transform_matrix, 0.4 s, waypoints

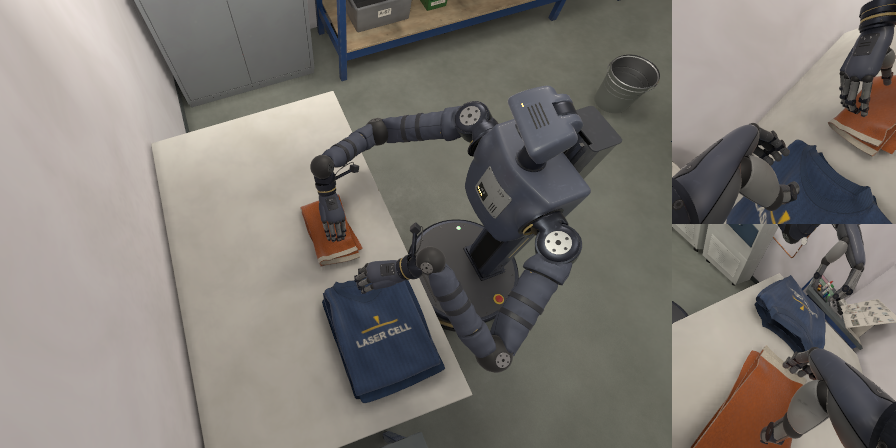R 567 -151 887, 8 2 -100, 2 100 2, 89, tips 15 -5 124, 21 99 126, 4 99 125, -13 99 122, -27 98 106. L 543 96 982, 17 -6 -98, -93 31 -18, 39, tips 15 -20 124, 21 -74 125, 4 -74 125, -13 -74 122, -28 -77 109. Base. Camera 731 415 2113, -12 -42 -90, -94 35 -4
right matrix: -0.996 0.018 0.082 0.567 0.020 1.000 0.018 -0.151 -0.081 0.019 -0.996 0.887; gripper: 0.089; thumb: 0.015 -0.005 0.124; index: 0.021 0.099 0.126; middle: 0.004 0.099 0.125; ring: -0.013 0.099 0.122; little: -0.027 0.098 0.106
left matrix: -0.320 -0.932 0.170 0.543 -0.947 0.314 -0.064 0.096 0.006 -0.181 -0.983 0.982; gripper: 0.039; thumb: 0.015 -0.020 0.124; index: 0.021 -0.074 0.125; middle: 0.004 -0.074 0.125; ring: -0.013 -0.074 0.122; little: -0.028 -0.077 0.109
base: 0.000 0.000 0.000

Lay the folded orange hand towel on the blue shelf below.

right matrix: -0.998 0.017 0.068 0.565 0.017 1.000 -0.001 -0.173 -0.068 0.000 -0.998 0.865; ring: -0.013 0.100 0.122; little: -0.028 0.099 0.105
left matrix: -0.320 -0.932 0.170 0.543 -0.947 0.314 -0.063 0.095 0.006 -0.181 -0.983 0.982; gripper: 0.040; index: 0.021 -0.073 0.125
